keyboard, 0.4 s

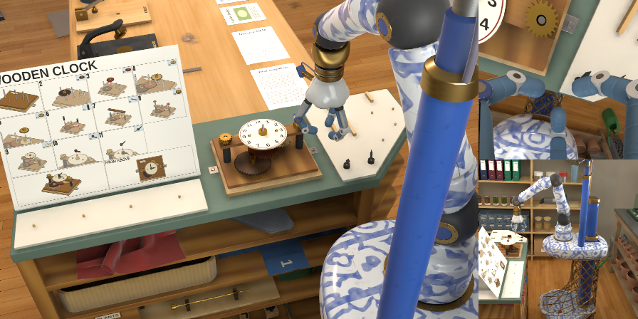R 155 774 978, 0 100 0, 100 0 6, 32, tips 0 -24 133, 21 12 133, -21 12 133. Base. Camera 1788, -3 65 76, 100 5 0

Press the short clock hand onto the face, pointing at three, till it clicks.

> d38 f40 s10 e38 x1
